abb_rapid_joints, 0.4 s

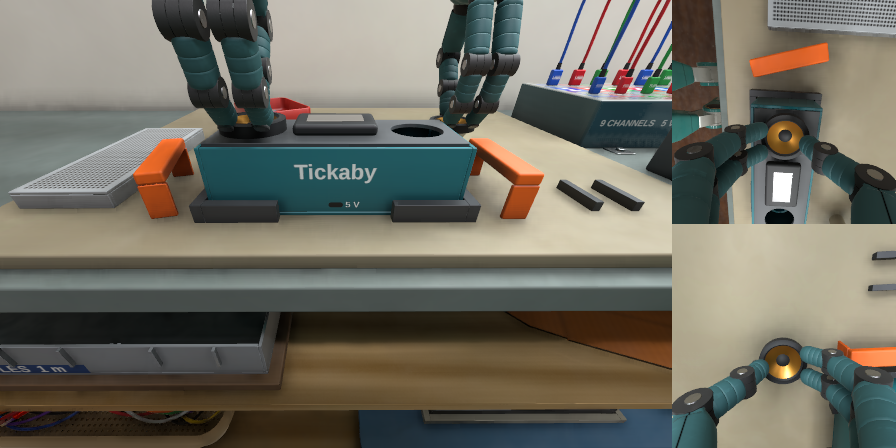R joints 104 56 -73 99 -86 89 66, 503 -126 62, 0 0 -100, -100 -1 0, 28, tips 0 -22 145, 12 23 147, -12 23 147. L joints 138 52 -106 118 -68 64 84, 397 60 86, 0 0 -100, 100 1 0, 28, tips 0 23 145, 12 -23 146, -12 -22 147. Torso joints 425. Base. Head 0 33. Camera 191 0 118, 83 0 -55, 0 -100 0
T_ROB_R: MoveAbsJ [104.2,56.3,-72.8,99.5,-85.6,89.5,65.6], vmax, fine, tool0;
T_ROB_R: g_MoveTo 28.1;
T_ROB_R: Set_thumb [0.0,-22.5,144.9];
T_ROB_R: Set_index [11.5,22.8,146.6];
T_ROB_R: Set_middle [-11.5,22.7,146.5];
T_ROB_L: MoveAbsJ [137.9,52.2,-106.3,117.7,-67.8,64.2,83.8], vmax, fine, tool0;
T_ROB_L: g_MoveTo 28.1;
T_ROB_L: Set_thumb [0.0,22.6,145.0];
T_ROB_L: Set_index [11.5,-22.8,146.5];
T_ROB_L: Set_middle [-11.5,-22.3,146.6];
Set_torso [425.4];
Set_base [0.0,0.0,0.0];
Set_head [0.0,33.4];

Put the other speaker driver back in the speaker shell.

T_ROB_R: MoveAbsJ [107.4,56.8,-70.9,99.5,-82.4,92.9,66.3], vmax, fine, tool0;
T_ROB_R: g_MoveTo 12.9;
T_ROB_R: Set_thumb [0.0,-1.9,136.3];
T_ROB_R: Set_index [11.5,6.8,141.0];
T_ROB_R: Set_middle [-11.5,7.2,140.9];
T_ROB_L: g_MoveTo 56.0;
T_ROB_L: Set_thumb [0.0,43.6,146.1];
T_ROB_L: Set_index [11.5,-42.8,147.5];
T_ROB_L: Set_middle [-11.5,-43.4,147.6];
Set_base [0.1,-0.1,0.0];
